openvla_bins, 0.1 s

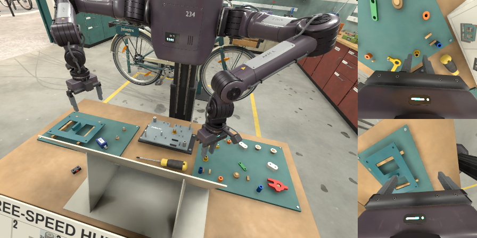R -407 -75 781, -8 78 62, 55 -48 68, 110. L 111 128 665, -9 78 61, -84 27 -47, 28. Base. Camera 548, 8 -79 -61

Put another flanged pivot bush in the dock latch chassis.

128 128 128 128 128 128 255 128 131 132 128 128 128 64 128 128 128
